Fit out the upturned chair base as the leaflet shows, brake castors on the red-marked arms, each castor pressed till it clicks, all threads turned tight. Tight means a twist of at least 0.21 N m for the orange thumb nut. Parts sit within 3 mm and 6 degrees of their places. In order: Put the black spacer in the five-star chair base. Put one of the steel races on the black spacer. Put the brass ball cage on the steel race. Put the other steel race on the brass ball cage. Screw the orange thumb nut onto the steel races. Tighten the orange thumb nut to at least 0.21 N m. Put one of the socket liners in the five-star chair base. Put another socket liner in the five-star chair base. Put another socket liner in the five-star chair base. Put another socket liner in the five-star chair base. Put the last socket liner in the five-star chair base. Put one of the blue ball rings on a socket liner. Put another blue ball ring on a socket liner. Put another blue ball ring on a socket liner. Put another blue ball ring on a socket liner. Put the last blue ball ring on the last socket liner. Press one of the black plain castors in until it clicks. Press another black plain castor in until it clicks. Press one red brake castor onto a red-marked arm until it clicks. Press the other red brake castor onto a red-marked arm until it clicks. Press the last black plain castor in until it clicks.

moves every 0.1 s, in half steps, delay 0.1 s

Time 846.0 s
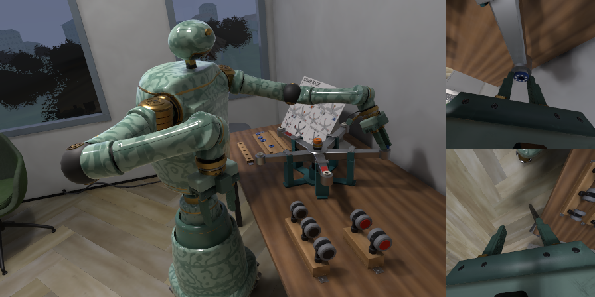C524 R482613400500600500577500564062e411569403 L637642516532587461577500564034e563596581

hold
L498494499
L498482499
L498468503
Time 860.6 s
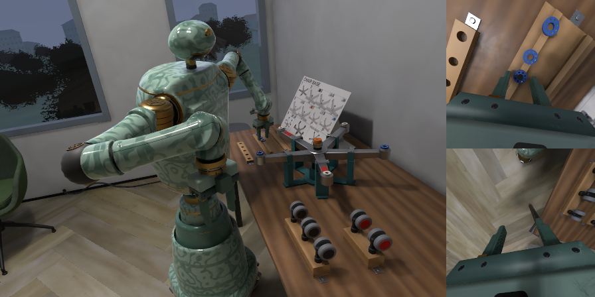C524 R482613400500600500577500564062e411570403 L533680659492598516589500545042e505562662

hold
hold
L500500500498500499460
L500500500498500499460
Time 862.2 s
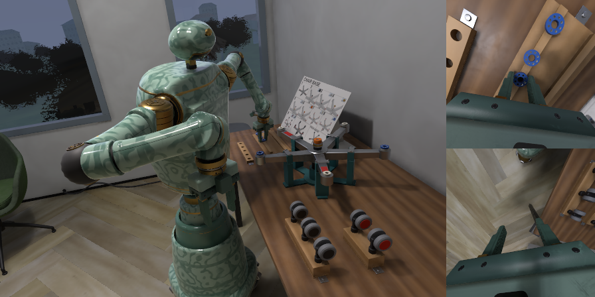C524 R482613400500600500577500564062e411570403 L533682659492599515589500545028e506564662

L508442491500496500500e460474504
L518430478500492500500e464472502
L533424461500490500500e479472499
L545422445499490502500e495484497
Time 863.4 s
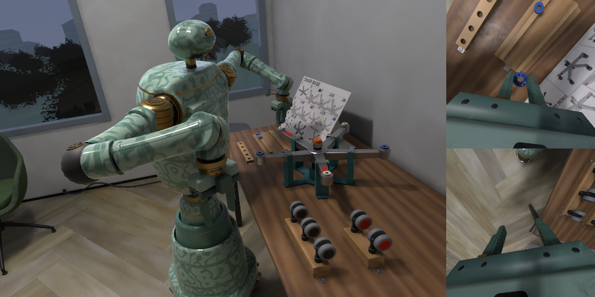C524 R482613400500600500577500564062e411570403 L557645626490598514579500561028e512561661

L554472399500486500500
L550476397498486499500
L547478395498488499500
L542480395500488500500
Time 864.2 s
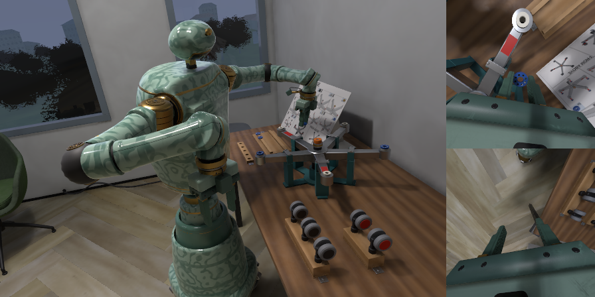C524 R482613400500600500577500564062e411569403 L576635583487598512567500575028e546581638

L520478389500488500500
L518476389500488500500
L513478389498490499500
L507480388498490499500
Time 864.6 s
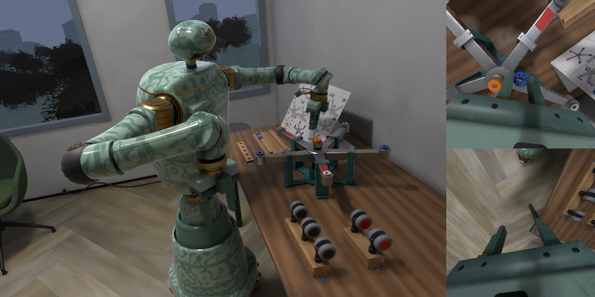C524 R482613400500600500577500564062e411570403 L580631559486598511560500580028e559582619

L502480387498488499500
L501480386498488499500e523492400
L498484387498488499500e517494398
L494486386498488499500e510492398
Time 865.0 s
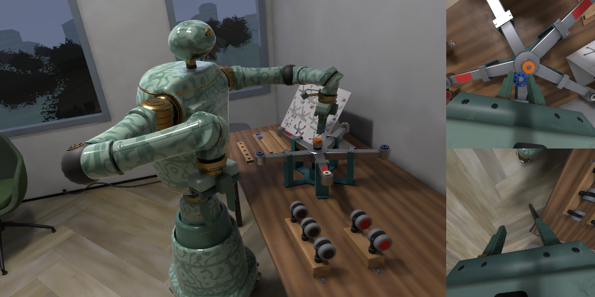C524 R482613400500600500577500564062e411569403 L581627535485598510553500585028e566579598

L489490386498488499500e502492396
L487490385498488499500e493492395
L485496386498488499500
L484502387497488501500
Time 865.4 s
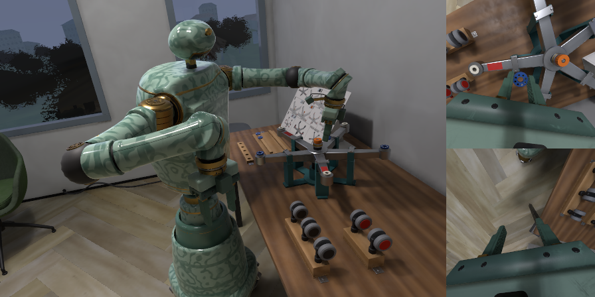C524 R482613400500600500577500564062e411569403 L579624508484598509544499590028e565576569

L482510391496488500500
L482520398497490498500
L484534422498492499500
L489546449498494499500
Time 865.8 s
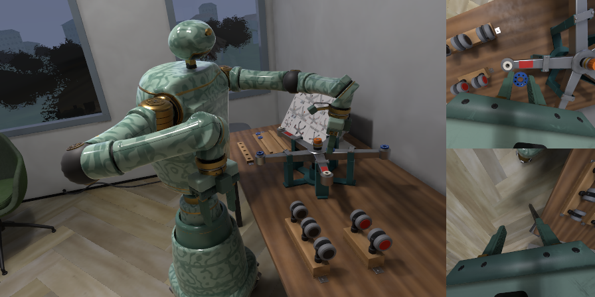C524 R482613399500600500577500564062e411569403 L575627486483598507537500593028e557577548

L496546476
L500538493
L502524501
hold
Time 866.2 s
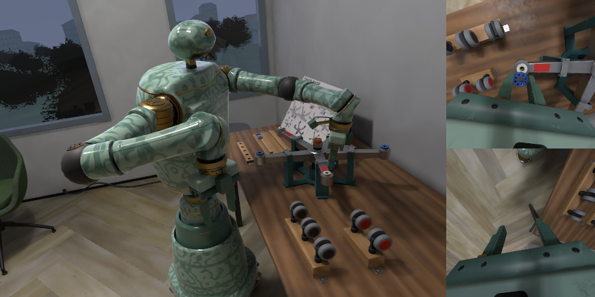C524 R482613400500600500577500564062e411569403 L574634481484598506535500594028e555580545

hold
L499500502
hold
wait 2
L489510507
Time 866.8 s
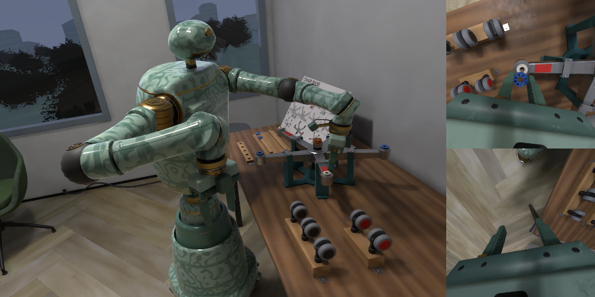C524 R482613399500600500577500564062e411569403 L574636481484599506535500594028e555581545

L478520513
L482528510
L492526505
L497518501
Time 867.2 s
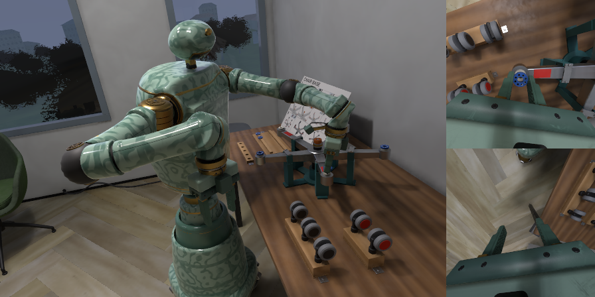C524 R482613400500600500577500564062e411569403 L571639483484599506535500594028e556584548

L499508502
L499502502
hold
hold
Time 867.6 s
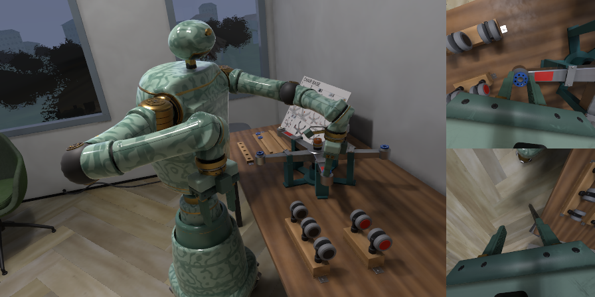C524 R482613400500600500577500564062e411569403 L571642483484599506535500594028e556585548

L500498500500500500513
hold
hold
hold
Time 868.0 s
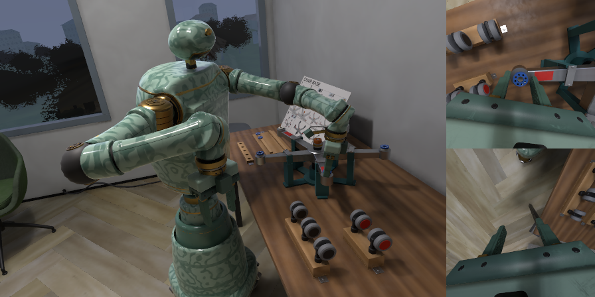C524 R482613400500600500577500564062e411569403 L571642483484598506535500594041e556585548

L497498501
L497484501
L500470504
L500468519500502500500
L499472537500504500500
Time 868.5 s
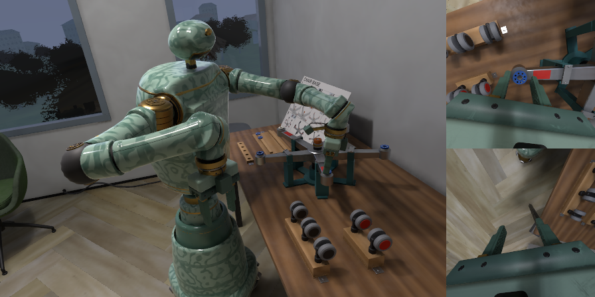C524 R482613399500600500577500564062e411569403 L571638484484599506535500594041e557584549

L500476563501506503500
L501476584501508503500
L500476600501510503500
L500478609502510504500e523494605
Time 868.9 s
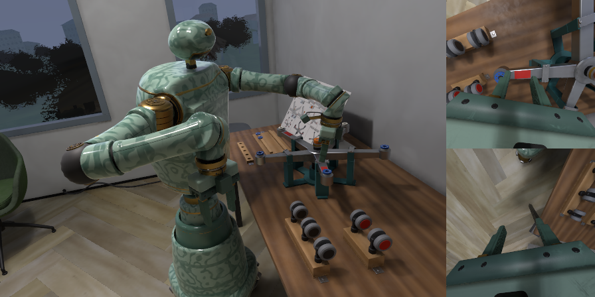C524 R482613399500600500577500564062e411569403 L571633498484598506540501592041e563582562

L499482614502512504500e516496605
L498484616502512504500e508494607
L498486616502512504500e501490603
L498488616505510503500e493490601
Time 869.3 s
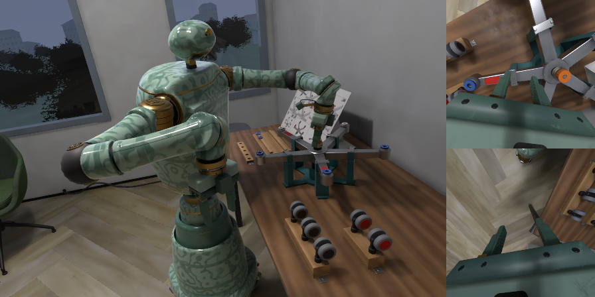C524 R482613399500600500577500564062e411570403 L571629521483598508547501588041e567581584

L498494616505510503500e486496597
L498496616502512504500
L498502616502512504500
L495504616502512504500
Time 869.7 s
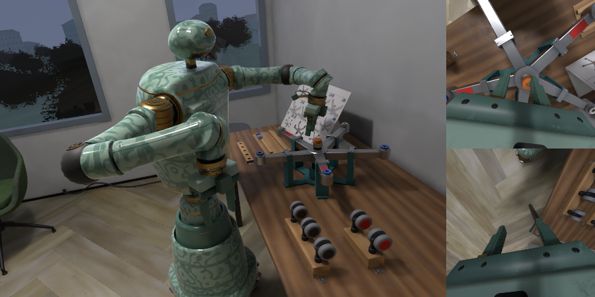C524 R482613400500600500577500564062e411569403 L571628545482598511554501584041e564580606

L494508615505512503500
L494510615503510502500
L492514614503510502500
L489516615503512502500
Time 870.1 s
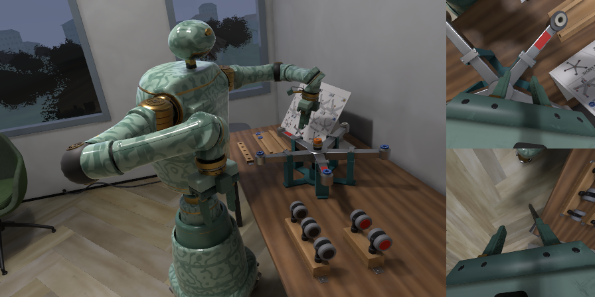C524 R482613399500600500577500564062e411569403 L570630569481597514560500580041e556579626

L486518613504512505500
L483518614502512504500
L480518611503510502500
L475516611503510502500
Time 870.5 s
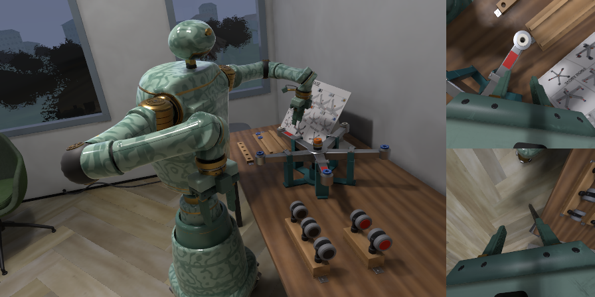C524 R482613400500600500577500564062e411569403 L568634592481597516567501574041e543577643

L474516610503512502500
L470518608503512502500
L467518606503510502500
L464520607503510502500
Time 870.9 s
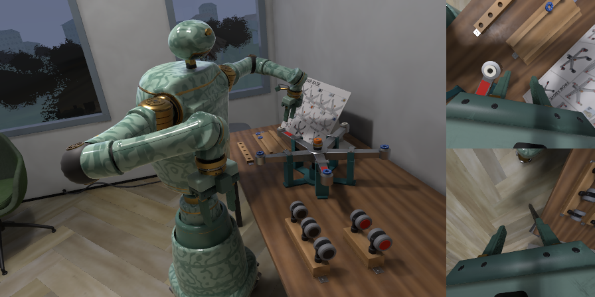C524 R482613400500600500577500564062e411569403 L562638615481596520573500569041e527571655

L460522605503512502500
L459526604502512501500
L456528600502512501500
L455530599503510502500e437482511
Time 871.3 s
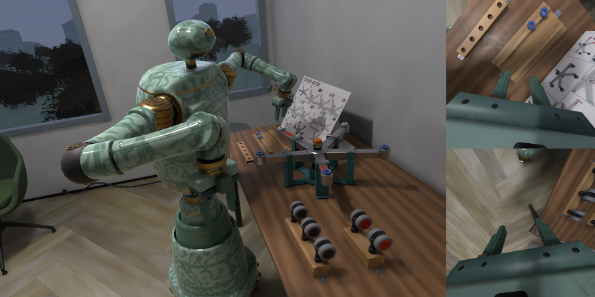C524 R482613400500600500577500564062e411569403 L554643637481596522578500563041e511562661

L454534596503510502500e441488509
L452538595502510501500e445492506
L450540591502512501500e450494505
L450542591504512500500e456500504
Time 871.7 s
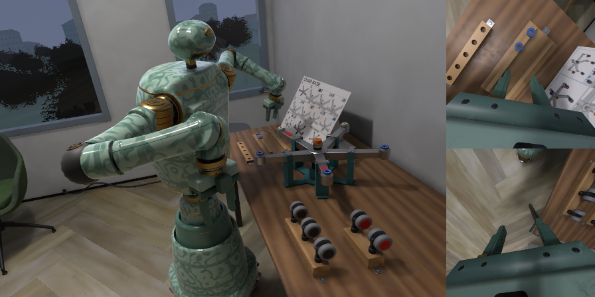C524 R482613400500600500577500564062e411569403 L543652660482595526583501556041e496559663

L451546589504512500500
L450548587502510501500
L454550580502510501500
L457552572503510499500e487518502
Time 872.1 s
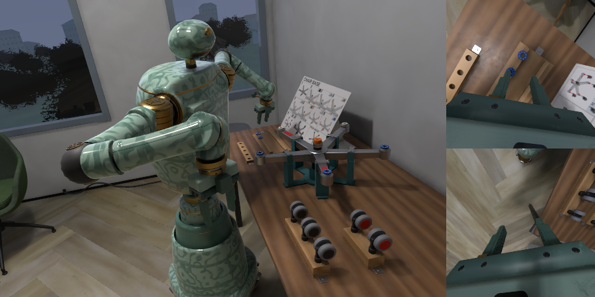C524 R482613400500600500577500564062e411569403 L533662678483594529587501549041e490560664

L467550555503508499500e496524502
L479544534e503522502
L491538515
L497532505
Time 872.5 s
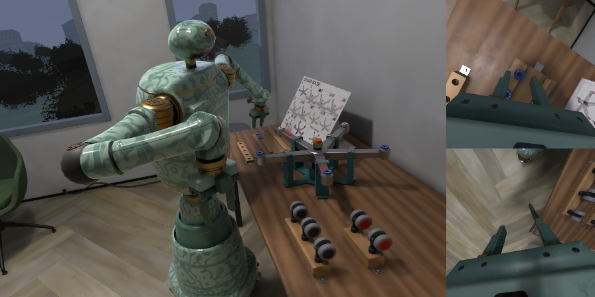C524 R482613400500600500577500564062e411569403 L528671686484594530589500546041e490564664

L501520498
hold
L500500500
hold
hold
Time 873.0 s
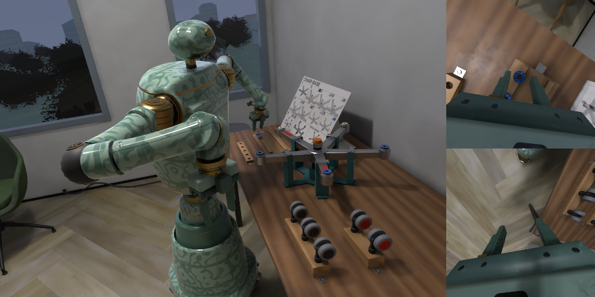C524 R482613400500600500577500564062e411569403 L528674687484594530589500546041e493566664

hold
L499514502
L499530502
L499534502
L500528500500502500500
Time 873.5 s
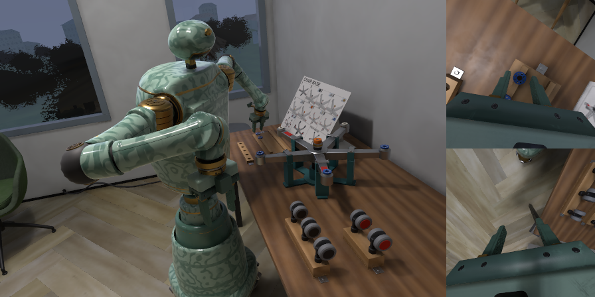C524 R482613400500600500577500564062e411569403 L528678687484594530589500546041e495567664

L500516500
L500506500e500506500
Le497506501
hold
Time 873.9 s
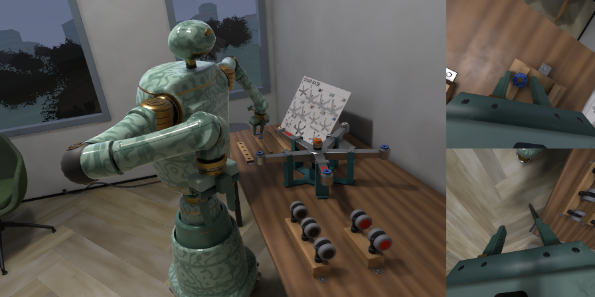C524 R482613400500600500577500564062e411570403 L528682687485594530589500545041e498569664

hold
L500500500500500500460
hold
hold
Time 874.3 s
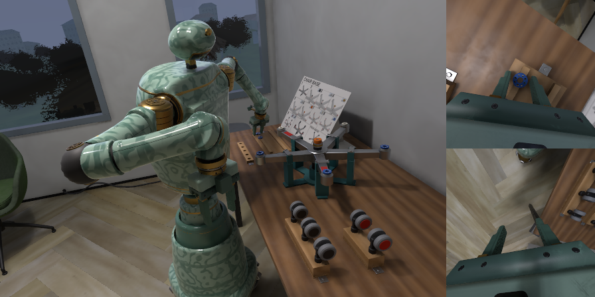C524 R482613400500600500577500564062e411570403 L528682687484594531589500545029e498569664

hold
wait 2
L500482500
L501464498
L501446491500498500500
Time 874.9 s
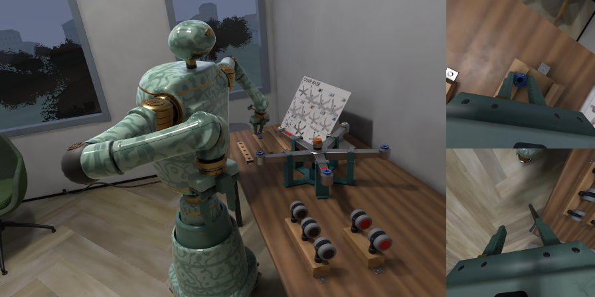C524 R482613400500600500577500564062e411570403 L528679687485594530589500545028e497568664

L505432480500496500500e461470500
L511424458500494500500e462468498
L518424439500494500500e479468497
L522428425501494503500e493470496
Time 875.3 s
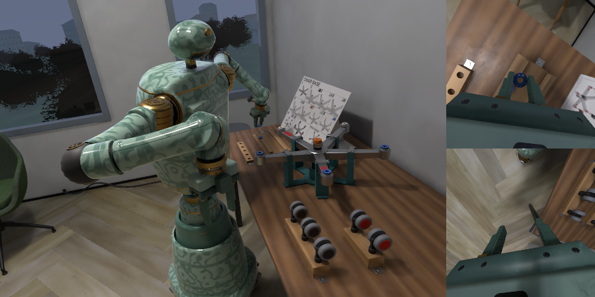C524 R482613400500600500577500564062e411569403 L530665680484594530588499548028e489562664

L524434417499494502500e505476496
L526440413499494502500e511480497
L526442410500494500500e520484498
L526444410500494500500e527488498
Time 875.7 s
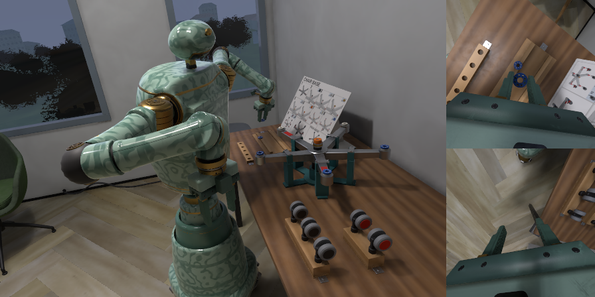C524 R482613400500600500577500564062e411569403 L535652663483594529586500551028e489557663

L524446409499494502500e534492497
L524444409499494502500e540494496
L523442411499494502500e544496496
L520440412499492502500e547500496
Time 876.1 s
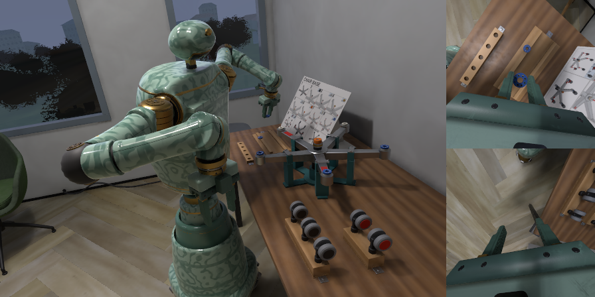C524 R482613400500600500577500564062e411570403 L540640644482594529584499555028e495554663

L521442410499492502500
L523448407499494502500
L527456404500494500500
L529470401500494500500
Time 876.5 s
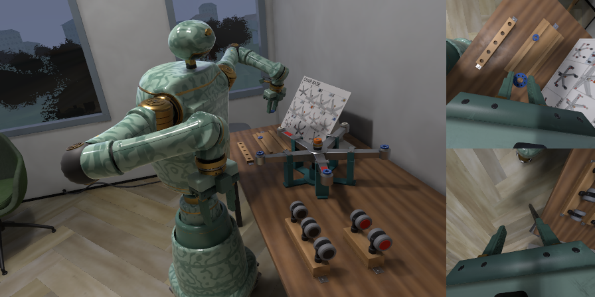C524 R482613400500600500577500564062e411570403 L546627623480594528581499559028e511556660

L531486397499494502500
L532504400497494501500
L532518407498494499500
L523532430500496500500
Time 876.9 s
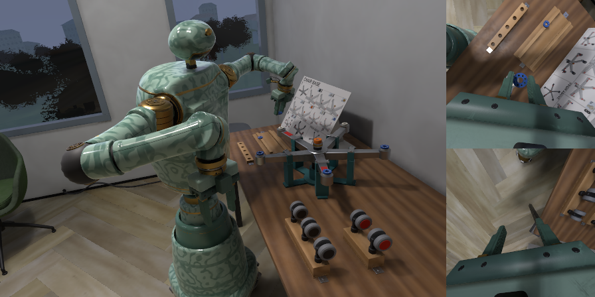C524 R482613400500600500577500564062e411570403 L551626605479594527578500562028e526568655

L515540455500496500500
L508538479
L501532494498500499500
L500518500
